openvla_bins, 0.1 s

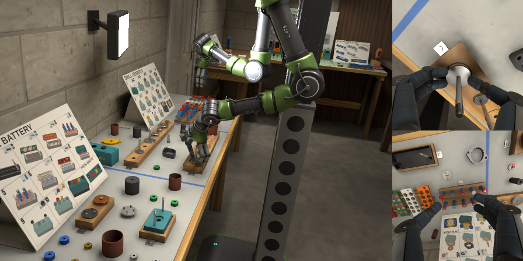R 32 -258 1883, -9 93 36, -29 32 -90, 60, tips 0 -39 145, 12 38 147, -12 38 147. L -2 119 1386, -9 93 36, -54 -34 77, 32, tips 0 25 128, 12 -24 131, -12 -24 131. Base. Camera 648, 8 -93 -36

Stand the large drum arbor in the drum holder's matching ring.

128 128 128 128 128 128 122 128 128 128 128 128 128 128 128 128 128 128 128 128 128 128 34 128 128 128 128 128 128 128 128 128 128 128 128
